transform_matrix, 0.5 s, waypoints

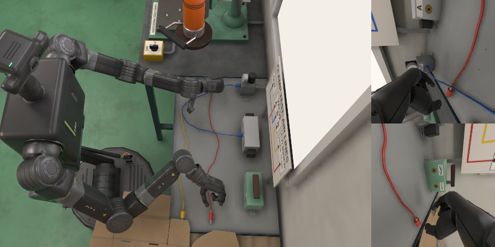R 544 -267 63, 2 -70 -72, 100 4 -1, 22, tips 15 21 124, 15 73 125, 6 43 74, -10 41 66, -22 39 59. L 588 274 58, 9 73 -67, -98 19 7, 22, tips 15 -21 125, 15 -73 125, 6 -44 74, -10 -40 66, -22 -39 60. Base. Camera 444 -536 1326, 0 44 -90, 100 -4 -1
right matrix: -0.034 0.999 0.022 0.544 0.716 0.040 -0.697 -0.267 -0.697 -0.008 -0.717 0.063; gripper: 0.022; thumb: 0.015 0.021 0.124; index: 0.015 0.073 0.125; middle: 0.006 0.043 0.074; ring: -0.010 0.041 0.066; little: -0.022 0.039 0.059
left matrix: -0.179 -0.980 0.090 0.588 -0.653 0.186 0.734 0.274 -0.736 0.073 -0.673 0.058; gripper: 0.022; thumb: 0.015 -0.021 0.125; index: 0.015 -0.073 0.125; middle: 0.006 -0.044 0.074; ring: -0.010 -0.040 0.066; little: -0.022 -0.039 0.060
base: 0.000 0.000 0.000

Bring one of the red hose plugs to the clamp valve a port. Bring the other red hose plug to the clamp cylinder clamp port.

right matrix: 0.067 0.996 -0.064 0.532 0.717 -0.092 -0.691 -0.299 -0.694 0.001 -0.720 0.039; gripper: 0.023; thumb: 0.015 0.020 0.125; ring: -0.010 0.041 0.065; little: -0.021 0.040 0.059
left matrix: -0.050 -0.998 0.046 0.580 -0.719 0.068 0.692 0.276 -0.693 0.002 -0.721 0.038; middle: 0.006 -0.043 0.074
base: 0.000 0.000 -0.001
